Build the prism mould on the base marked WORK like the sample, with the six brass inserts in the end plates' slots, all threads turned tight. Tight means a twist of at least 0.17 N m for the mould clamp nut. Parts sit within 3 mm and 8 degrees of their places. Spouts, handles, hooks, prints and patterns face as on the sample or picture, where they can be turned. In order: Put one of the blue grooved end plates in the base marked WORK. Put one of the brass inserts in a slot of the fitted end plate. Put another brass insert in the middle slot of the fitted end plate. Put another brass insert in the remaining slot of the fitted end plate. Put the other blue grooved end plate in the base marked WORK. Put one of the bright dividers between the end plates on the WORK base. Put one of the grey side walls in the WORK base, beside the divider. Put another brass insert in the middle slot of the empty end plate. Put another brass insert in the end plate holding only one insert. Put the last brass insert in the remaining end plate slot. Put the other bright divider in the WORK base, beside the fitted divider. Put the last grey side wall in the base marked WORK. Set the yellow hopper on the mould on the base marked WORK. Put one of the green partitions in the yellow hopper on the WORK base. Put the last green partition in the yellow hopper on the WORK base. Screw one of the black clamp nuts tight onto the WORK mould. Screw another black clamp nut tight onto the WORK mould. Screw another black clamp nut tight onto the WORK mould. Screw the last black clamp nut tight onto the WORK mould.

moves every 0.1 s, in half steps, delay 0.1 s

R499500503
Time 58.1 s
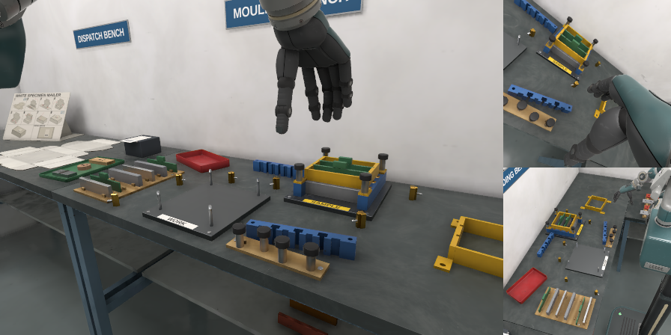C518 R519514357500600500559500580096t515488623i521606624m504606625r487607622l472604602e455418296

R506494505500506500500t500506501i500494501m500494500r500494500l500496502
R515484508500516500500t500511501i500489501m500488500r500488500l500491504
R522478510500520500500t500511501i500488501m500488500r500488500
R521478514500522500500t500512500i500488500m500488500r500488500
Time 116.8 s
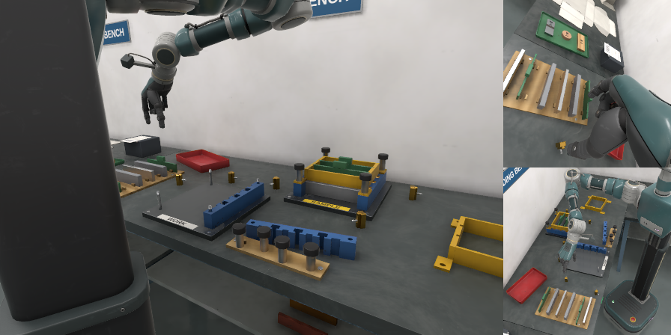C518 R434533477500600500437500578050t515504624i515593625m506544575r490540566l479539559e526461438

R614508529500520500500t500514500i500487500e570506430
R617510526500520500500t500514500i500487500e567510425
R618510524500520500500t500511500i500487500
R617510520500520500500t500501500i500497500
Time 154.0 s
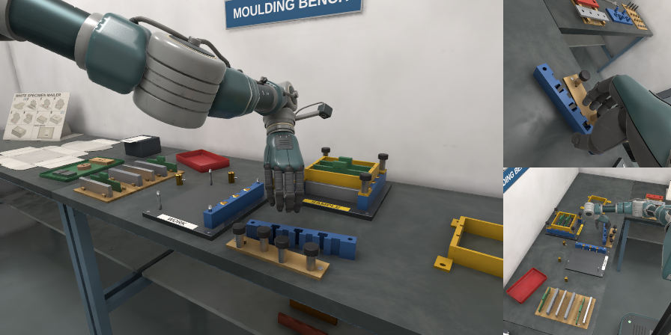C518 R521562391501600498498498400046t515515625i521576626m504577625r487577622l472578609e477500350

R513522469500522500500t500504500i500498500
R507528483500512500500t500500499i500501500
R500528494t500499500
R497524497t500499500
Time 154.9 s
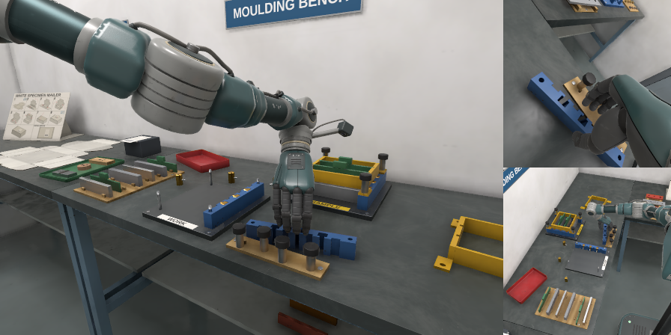C518 R524570385501600498484499401043t515518624i521576626m504576625r487577622l472578609e476501350

R496508501t500505500i500495500m500495500r500495500l500494500
R497520499t500505500i500495500m500495500r500495500
R497532497498500501500t500505500i500494500m500495500r500495500l500495500
R497538499t500504500i500494500m500495500r500495500l500495500
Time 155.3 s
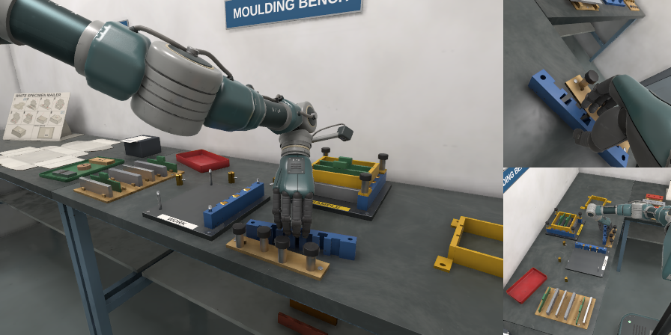C518 R524574384501600498484498401032t515523624i521571626m504570625r488571622l472572609e475503352

R498534501t500504500i500499500m500495500r500495500l500495500
R496526501t500504500m500495500r500495500l500495500
R496514501t500505500m500495500r500495500l500495500
Rt500505500m499500500r500495500l500495500
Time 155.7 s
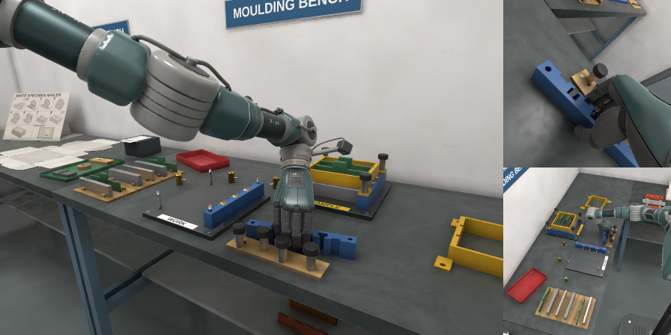C518 R524580385500600498484498401026t515527625i521571626m504565625r488566622l472566609e474505355

Rt500505500m500501500r500495500l500495500
Rt500505500r500495500l500495500
Rt500502500r500499500l501495500
Rt501514495i500490497m500495498r500499499l501503500
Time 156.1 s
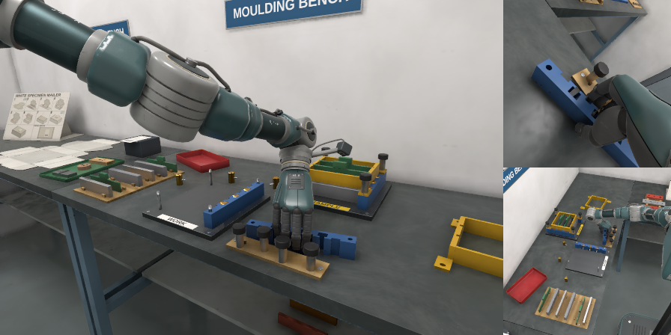C518 R524580385501600498484498401022t515531625i521571626m504566626r487562622l472560609e474505355

Rt503529488i500482495m500490497
R497498499t505539480i499476492m500487495r501495498l500504500
Rt504534483i499478493m501489496r501493498
Rt502527488i500482495m501492497r501494498
Rt502528488i500481495m501491497l500499500
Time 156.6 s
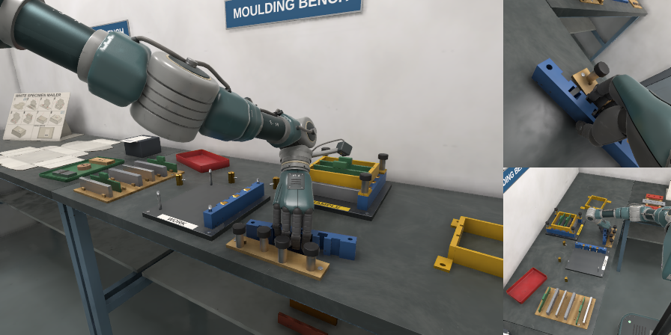C518 R524580385500600498484498401017t516534624i520569625m504564625r488562622l473563609e474505355

Rt503532485i500479494m500490496
Rt502526489i500482495m500492497
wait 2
R497496499502500499500t502530486i499480494m500491496
R499492503504500499500t503534483i499478493m500490496r500494498
R499488504507500496500t503537480i499476492m500489495
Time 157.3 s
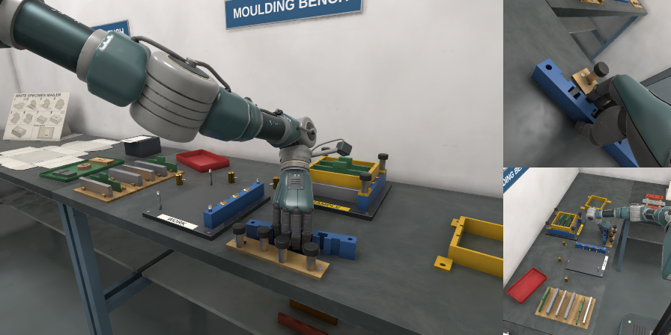C518 R524580385501600498484498401017t516534624i521569626m504563625r488562622l473562609e474505355

R499486504513500494500
R499484503518500492500r501493498
R498482501522500491500
R497480499524500490500
